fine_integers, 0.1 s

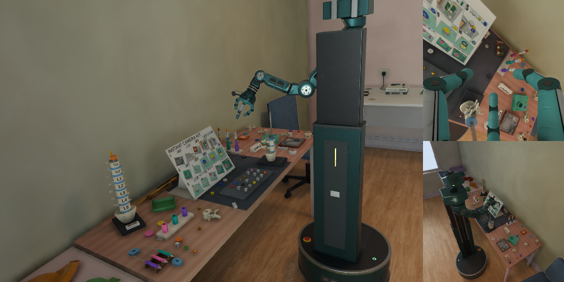R -140 560 337, 7 54 -84, 98 11 16, 68, tips 0 -52 152, 43 25 152, -23 13 152. Base. Camera -1727 -419 841, 75 58 -33, 57 -81 -12
-13959,56034,33696,-17830,-20948,-6799,6833,0,-5165,15225,4299,2482,15248,-2260,1305,15226,0,0,0

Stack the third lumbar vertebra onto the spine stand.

-14323,56035,33646,-17831,-20973,-6839,6854,0,-5186,15226,4302,2553,15251,-2277,1303,15228,-2396,-14,128
